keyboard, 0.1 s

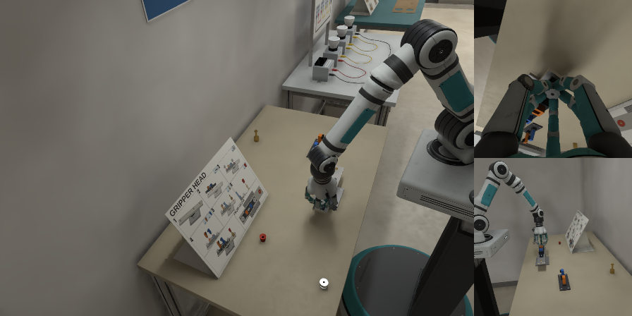R 229 916 808, 9 98 16, -72 -5 69, 20, tips 0 -17 145, 16 -6 144, 10 15 145, -10 16 147, -18 -6 146. Base. Camera 1004, -6 64 77, 100 9 0

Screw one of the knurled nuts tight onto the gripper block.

> i1 e11 j2 x15 ring -1 -2 -2 little 0 1 -1
